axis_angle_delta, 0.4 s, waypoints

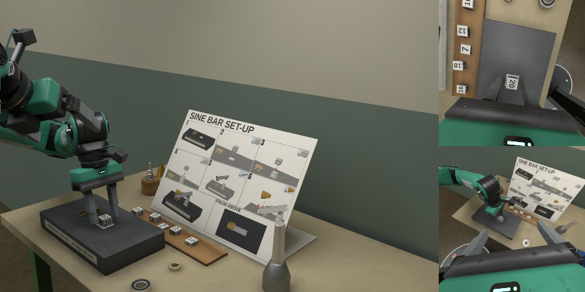R 449 -78 1148, 43 64 -63, 90 -38 23, 110. L 496 102 889, 11 -17 -98, -83 -55 0, 44. Base. Camera 555 -829 1343, 22 93 -30, 98 -22 2

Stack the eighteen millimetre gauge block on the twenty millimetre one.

right position: 0.0 0.0 0.0; rotation: -0.12 -0.99 -0.03 0.1
left position: 2.3 1.8 3.8; rotation: -0.65 -0.44 0.62 3.8
base: 0.0 0.0 0.0
